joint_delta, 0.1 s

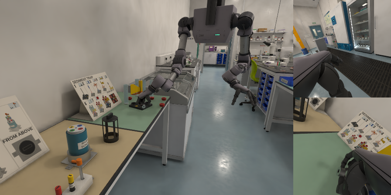R joints 25 -7 42 -49 -56 83, 575 -285 856, 0 -3 -100, 54 -84 3, 9, tips 15 28 108, 22 60 109, 5 44 67, -11 40 59, -27 37 54. L joints -29 4 122 134 67 -82, 325 315 931, 44 12 -89, -16 -96 -21, 96, tips 15 12 123, 26 -105 124, 5 -106 125, -16 -106 122, -40 -102 103. Torso joints 629. Base. Camera 1521 395 1284, -79 -54 -29, -57 82 0

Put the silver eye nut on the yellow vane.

R540502489477424421491t502508497i499493497m500500498r500501498l500501498 B500500500
